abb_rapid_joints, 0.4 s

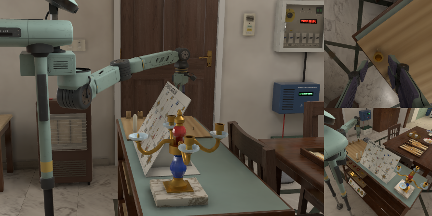R joints -53 101 87 42 85 100 52, 806 361 104, 0 0 -100, -66 -75 0, 43. Torso joints 617. Base. Camera 107 -1664 515, 28 94 -21, 96 -28 2
MoveAbsJ [-53.4,100.7,86.9,42.3,84.9,100.1,51.7], vmax, fine, tool0;
g_MoveTo 43.4;
Set_torso [617.1];
Set_base [0.0,0.0,0.0];

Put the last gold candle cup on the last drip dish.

MoveAbsJ [-55.4,96.9,88.2,46.8,86.1,96.2,49.6], vmax, fine, tool0;
Set_base [0.0,0.2,0.0];
